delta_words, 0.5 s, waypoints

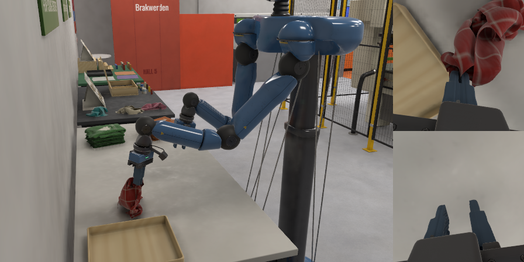R -82 609 1639, -25 97 -7, -93 -26 -28, 32. L -227 623 1286, -18 98 -1, 48 10 87, 2. Base. Camera 800, 0 31 95, 100 0 0

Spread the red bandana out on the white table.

R right 0 L right 18 up 70 away 22 tipaway 1 ccw 3 tipleft 12 close 1 B500500500
